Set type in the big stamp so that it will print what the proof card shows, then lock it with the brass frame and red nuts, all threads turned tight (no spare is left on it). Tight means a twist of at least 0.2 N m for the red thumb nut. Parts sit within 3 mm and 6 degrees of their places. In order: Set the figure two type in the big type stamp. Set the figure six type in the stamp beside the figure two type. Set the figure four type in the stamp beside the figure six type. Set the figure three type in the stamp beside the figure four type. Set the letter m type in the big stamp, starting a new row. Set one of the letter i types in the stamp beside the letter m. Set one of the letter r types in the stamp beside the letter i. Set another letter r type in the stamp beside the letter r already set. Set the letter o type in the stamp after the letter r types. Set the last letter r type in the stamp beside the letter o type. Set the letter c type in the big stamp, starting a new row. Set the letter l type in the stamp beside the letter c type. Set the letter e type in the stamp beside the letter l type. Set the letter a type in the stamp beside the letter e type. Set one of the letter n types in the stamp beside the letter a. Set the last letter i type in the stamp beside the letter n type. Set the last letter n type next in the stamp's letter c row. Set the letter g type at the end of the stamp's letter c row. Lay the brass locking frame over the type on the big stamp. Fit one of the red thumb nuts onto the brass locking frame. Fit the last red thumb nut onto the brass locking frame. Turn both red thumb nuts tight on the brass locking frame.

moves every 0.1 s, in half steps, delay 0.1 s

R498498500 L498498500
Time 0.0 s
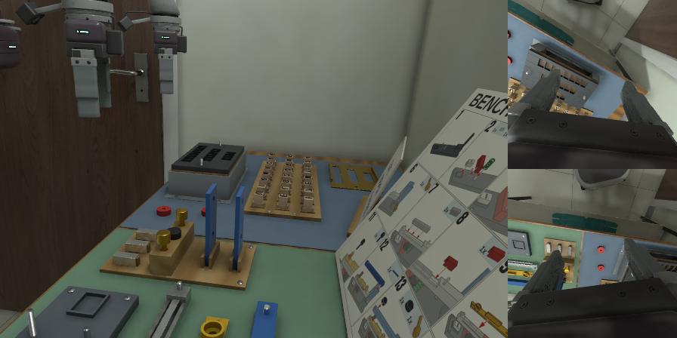C517 R441523394500600500479500598094e417402381 L454521465501600500480500598094e412409460

B504501495
B513505482
B525509465
B536512451
B544515441
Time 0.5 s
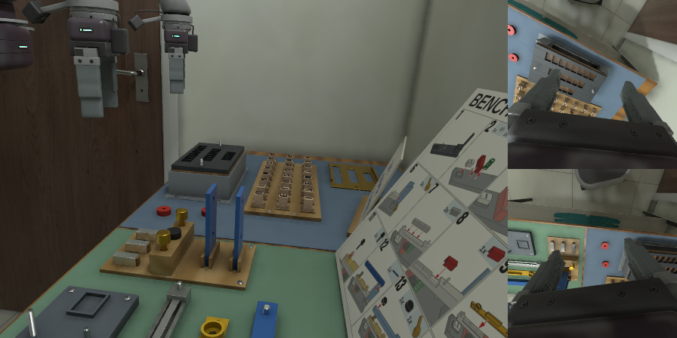C517 R448523391501600500489500599094e423402380 L468521460501600500489500599094e426409459

B547516436
B546515436
B542513441
B534511452
B524508467
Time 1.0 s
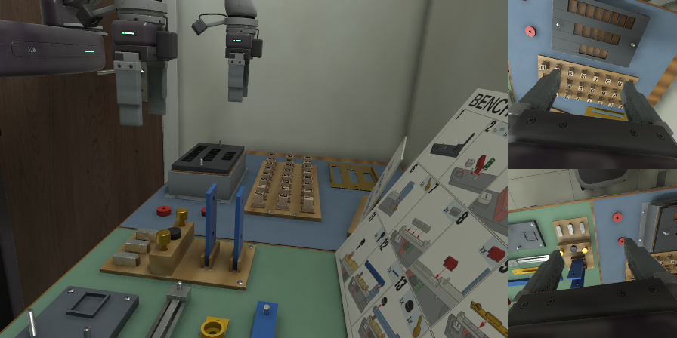C517 R467523381500600500512500599094e438402376 L502521445500600500512500599094e459409453

B512504484
hold
hold
hold
hold
